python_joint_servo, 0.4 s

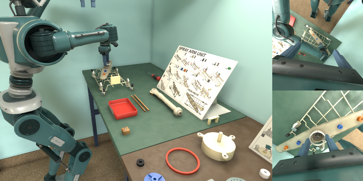R joints 93 0 -96 69 -85 85 117, 490 60 125, 1 0 -100, -75 -66 -1, 52. L joints 141 3 -93 65 -42 111 -109, 351 -27 493, 0 2 -100, -1 100 2, 110. Torso joints 388. Base. Camera -128 -1009 466, 58 70 -42, 77 -64 0
right.servo_j([1.620, 0.006, -1.677, 1.205, -1.492, 1.483, 2.038])
right.gripper.move(0.052)
left.servo_j([2.469, 0.053, -1.616, 1.139, -0.728, 1.934, -1.908])
left.gripper.move(0.110)
torso.move(0.388)
base.move(0.000, 0.000, 0.000)

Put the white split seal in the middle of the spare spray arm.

right.servo_j([1.574, 0.041, -1.636, 1.169, -1.440, 1.463, 1.964])
right.gripper.move(0.042)
